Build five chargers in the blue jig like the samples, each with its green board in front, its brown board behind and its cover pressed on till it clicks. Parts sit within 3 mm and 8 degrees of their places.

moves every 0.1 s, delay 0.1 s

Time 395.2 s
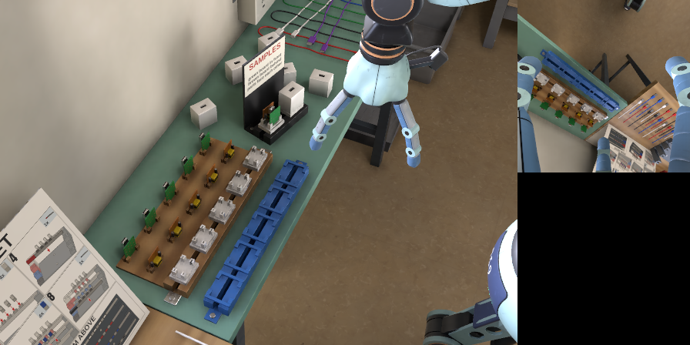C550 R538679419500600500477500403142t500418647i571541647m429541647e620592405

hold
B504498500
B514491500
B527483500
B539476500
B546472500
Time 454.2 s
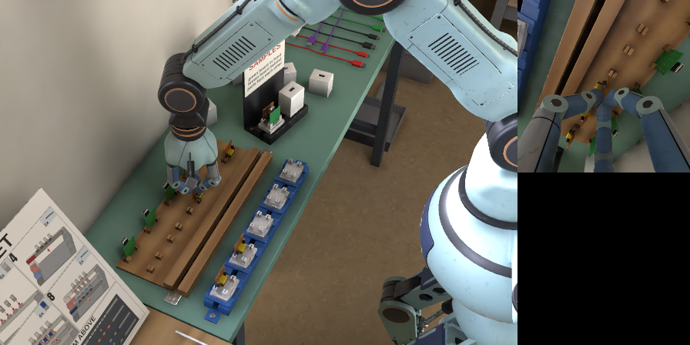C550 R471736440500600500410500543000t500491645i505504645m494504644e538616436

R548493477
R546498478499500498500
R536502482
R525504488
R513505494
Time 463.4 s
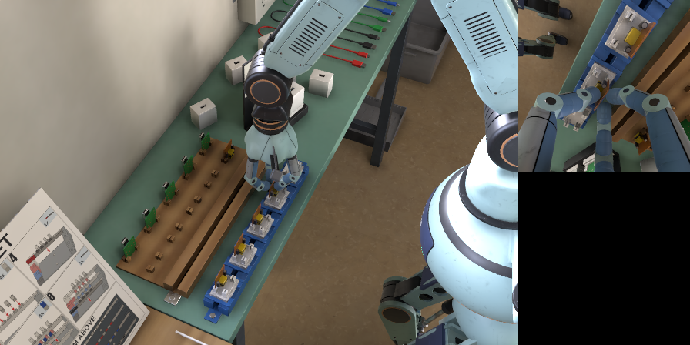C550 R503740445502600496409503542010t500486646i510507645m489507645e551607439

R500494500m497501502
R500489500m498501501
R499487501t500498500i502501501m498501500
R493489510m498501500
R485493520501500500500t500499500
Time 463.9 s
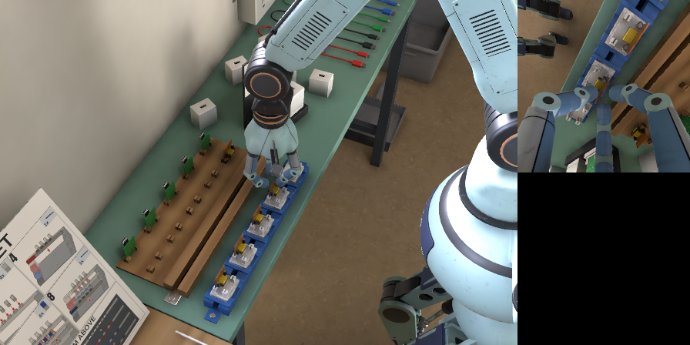C550 R503736445502600496409503542017t500483647i514508646m486508646e554605439

R478497529i501500500
R474499535501500501500
R472501539
R473503538502501501500
R473507536
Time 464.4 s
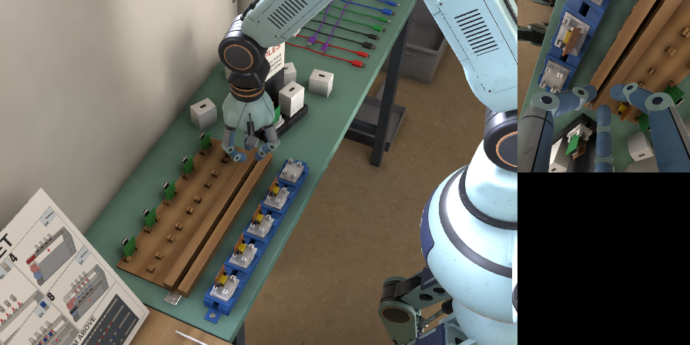C550 R490734463501600498409502542020t500482646i515509647m485509647e547611447

R476512532
R484516522501500501500
R492516512
R497512504
R500508501
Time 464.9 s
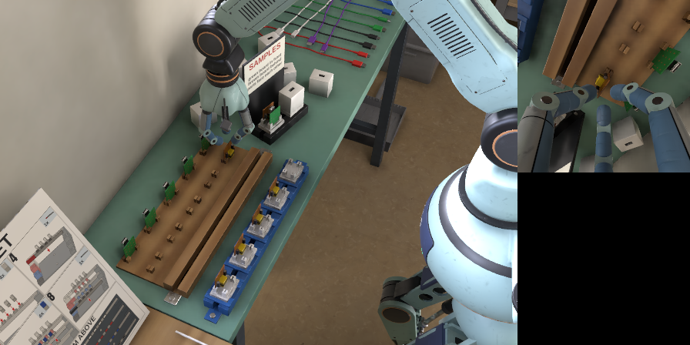C550 R481741475500600499410501543020t500482646i515509647m485509647e539619453

hold
R500501500
hold
hold
R500503499501500500500
R499507499
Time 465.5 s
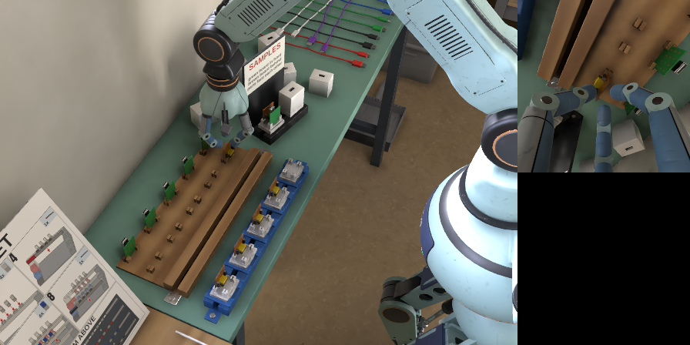C550 R481742475500600500410500543020t500482646i515509647m485509647e538620453

R499509499
R500509500500500501500t500505500i496498500m504497500
R500506500
R500503500t500505500i496497500m505497500
Rt500501499i498499499m502499499
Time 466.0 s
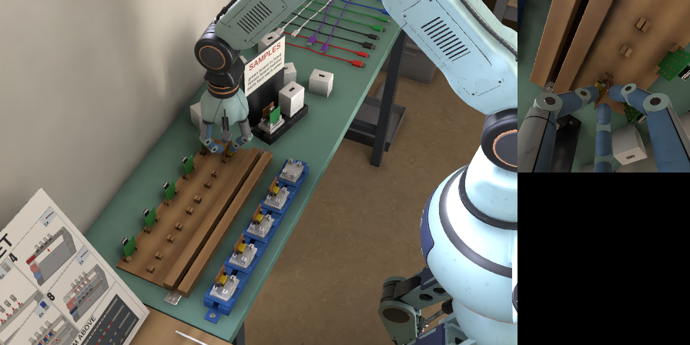C550 R481746475499600500410499543013t500486647i513507647m487507647e537621453

Rt500506497i492495496m508496496
R500500500t500502499i496498498m504498498
Rt500507497i491495495m509495495
Rt500512494i487492491m513492491
Rt500513493i485491490m515491490
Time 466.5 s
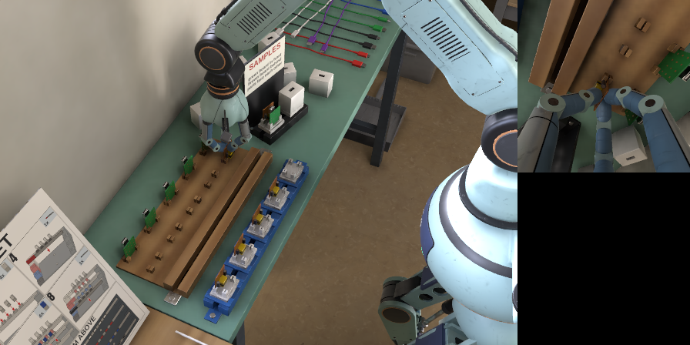C550 R480747475499600500410499543001t500490645i507504644m494504644e537621453

hold
hold
hold
R500497500
R500494500
R500489500
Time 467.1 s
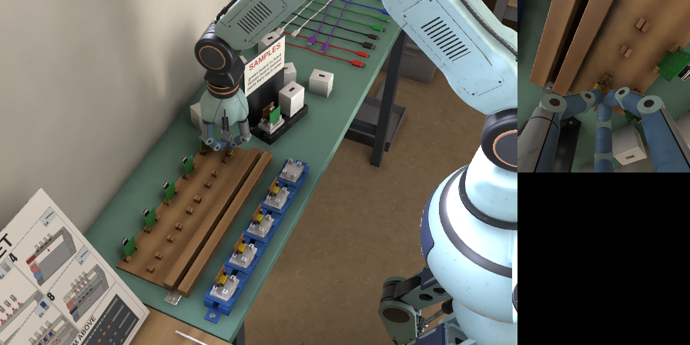C550 R480745475499600500410499543000t500491645i506504644m494504644e537621453

R501485499
R508480496
R518478491500500499500
R533482485
R543487480499500499500
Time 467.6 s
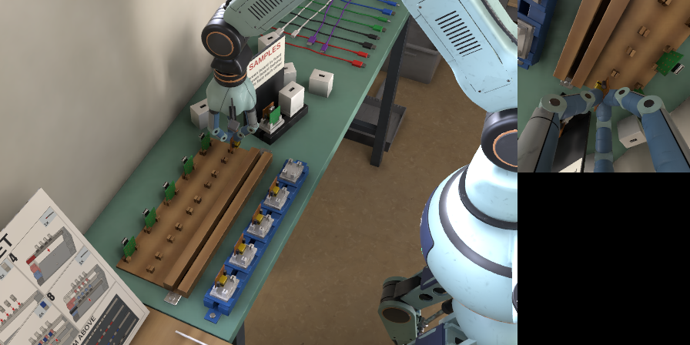C550 R488736471500600500410499543000t500491645i506504644m494504644e546612449

R547493477499500498500
R547497477
R537501482
R525504488499500499500
R512506495
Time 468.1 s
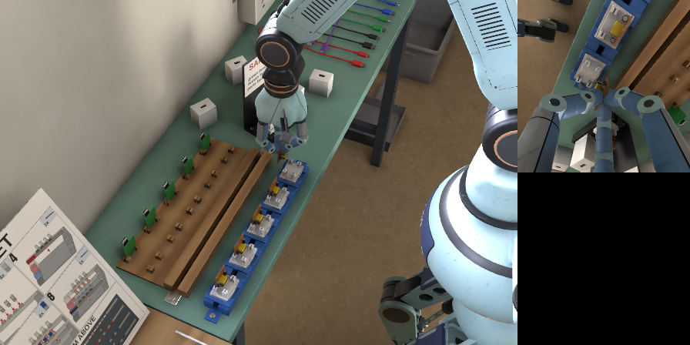C550 R510735461501600499410501543000t500491645i506504644m494504644e558603444

R504505499
R500503500
hold
hold
hold
R500501500500500499500
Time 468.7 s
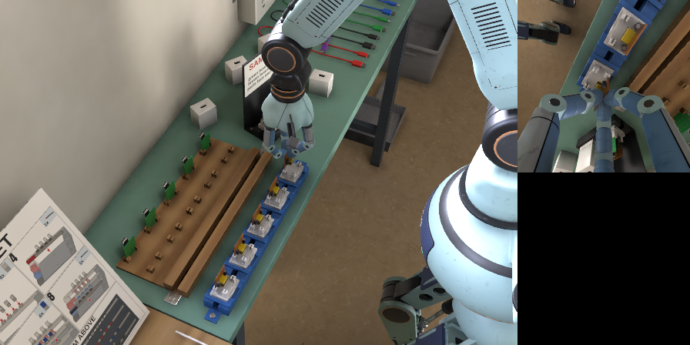C550 R511736461501600499410502543000t500491645i506504644m494504644e558604444

R500501500500500498500
R500502500500500498500
R500504500
R500505500
R500505500
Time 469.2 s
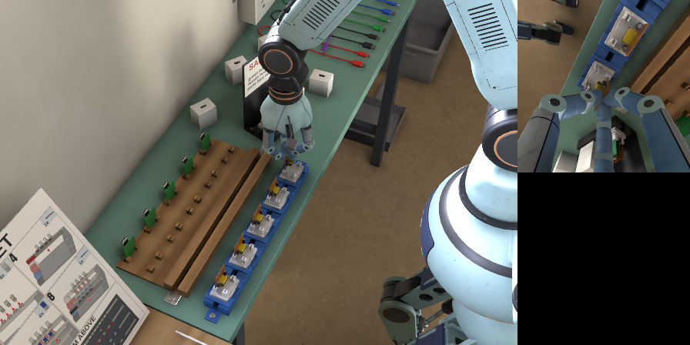C550 R510738461504600499410504543000t500491645i506504644m494504644e556605445

R500504500
R500504500
R500504500t500506497i493496496m507496496
R500504500t500500499i499500500m501500500
Rt500498500i502501500m498501500
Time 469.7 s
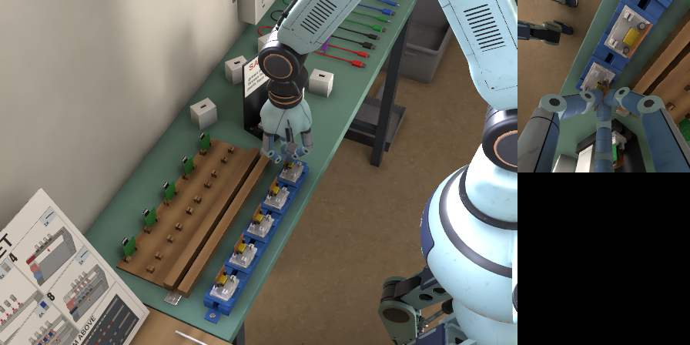C550 R510740461504600499410504543000t500491645i506504644m494504644e555606445

R501501500t500496500i503502500m497502500
hold
hold
Rt500499501i503502501m496502501
R500498500t500498501i504502501m496502501
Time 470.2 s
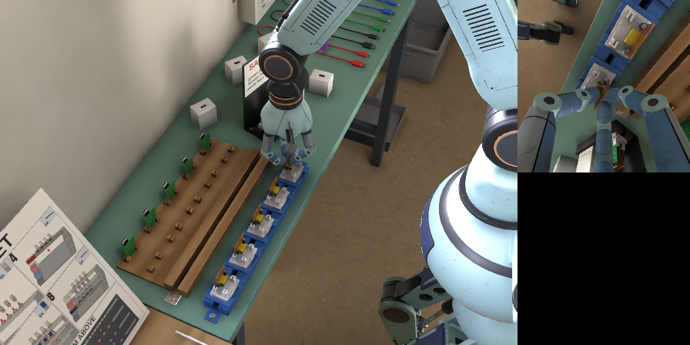C550 R511740461504600499410504543008t500486645i509506644m491506644e554606445

R500495500t500498501i504502502m496502502
R500492500i503501501m497501501
R500488500t500499501i502501501m498501501
R492487496t500496500i504502500m496502500
R480491488t500496500
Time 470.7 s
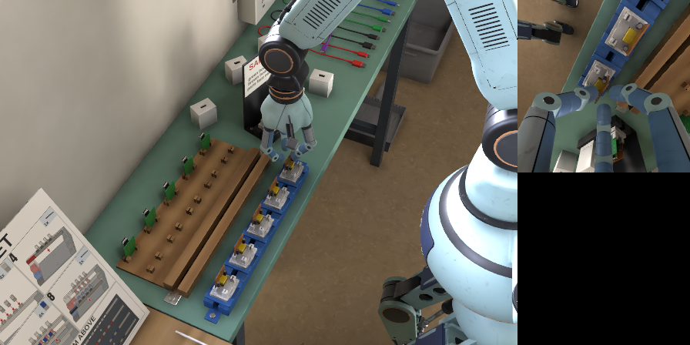C550 R510735460504600499410504543018t500483647i515508646m486509646e557604444

R467496479i503502500
R458499473500500501500
R453499470
R452499470
R452500470
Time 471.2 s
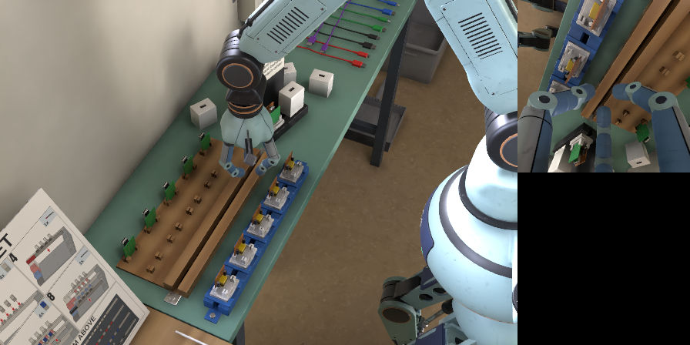C550 R488734446503600499410503543024t500480646i517510646m483510646e546610439

R452501470500500502500
R452501470
R452501470
R452501470
R453502470499500502500
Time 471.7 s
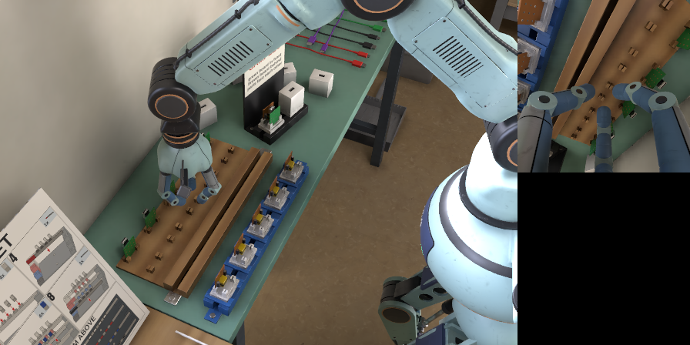C550 R462734430502600500410502543024t500480646i517510646m483510646e532622432

R453505470
R454508471500500502500
R461512476
R473515483
R485515491
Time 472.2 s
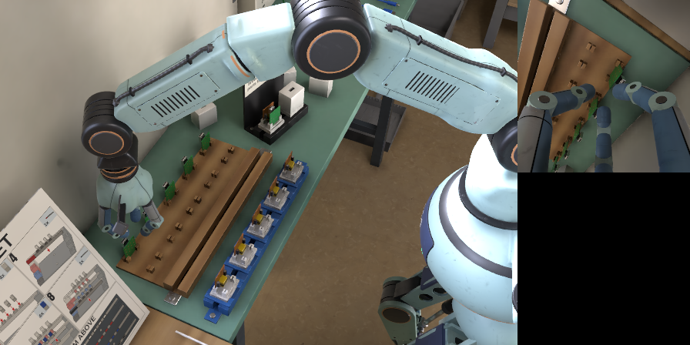C550 R441738417501600500410501543024t500480646i517510646m483510646e520638426

R494510497
R499505500
hold
hold
hold
R500503500500500501500
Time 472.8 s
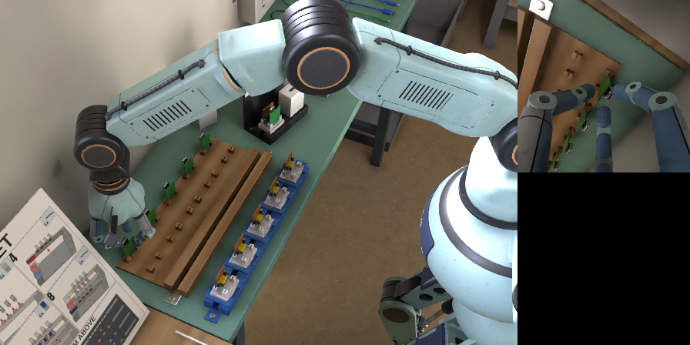C550 R439741415500600499410500543024t500480646i517510646m483510646e517643424

R500506500
R500508500
R500507500t500505500i496498500m503498500
R500505500
R500504500t500505500i496498500m503498500
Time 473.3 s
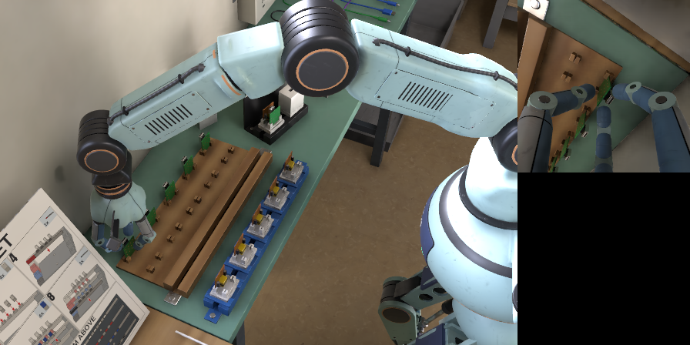C550 R439744415499600499410500543022t500481646i517510646m484510646e517644424

Rt500505500i496497500m503498500
Rt500505500i496497500m504498500
Rt500505500i501500500m499501500
Rt500505500m499501500
Rt500505500
